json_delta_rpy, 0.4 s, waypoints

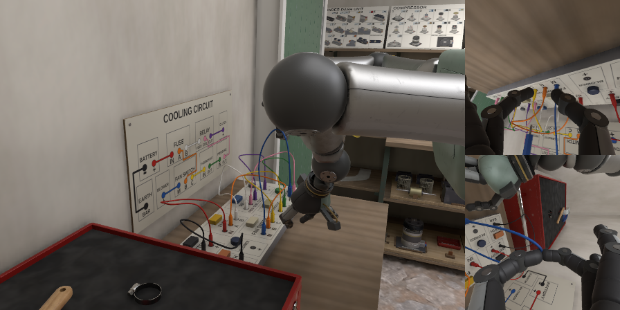R 489 -63 331, 12 90 -41, 6 41 91, 0, tips 0 -9 128, 23 78 145, 0 6 131, -23 78 145. L 423 -14 111, 31 -47 -83, 74 66 -10, 23, tips 0 21 145, 23 -100 131, 0 -20 146, -23 -98 132. Base. Camera 337 843 544, 27 -92 -29, -96 -29 1

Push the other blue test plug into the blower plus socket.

{"right": {"position": {"x": 0.0, "y": -0.5, "z": -0.6}, "rotation": {"roll": 0.0, "pitch": 0.1, "yaw": 0.0}, "thumb": {"thumb_x": 0.0, "thumb_y": 7.0, "thumb_z": -4.3}, "index": {"index_x": 0.0, "index_y": -0.2, "index_z": 0.1}, "middle": {"middle_x": 0.0, "middle_y": -12.2, "middle_z": -8.3}, "ring": {"ring_x": 0.0, "ring_y": 0.3, "ring_z": -0.3}}, "left": {"position": {"x": 6.2, "y": -12.2, "z": 12.4}, "rotation": {"roll": 0.3, "pitch": 0.2, "yaw": 1.1}, "thumb": {"thumb_x": 0.0, "thumb_y": 0.5, "thumb_z": 0.2}, "index": {"index_x": 0.0, "index_y": -1.8, "index_z": -1.7}, "middle": {"middle_x": 0.0, "middle_y": -0.2, "middle_z": 0.0}, "ring": {"ring_x": 0.0, "ring_y": -3.9, "ring_z": -2.8}}, "base": {"forward": 0.2, "left": 0.1, "turn_left": 0.0}}
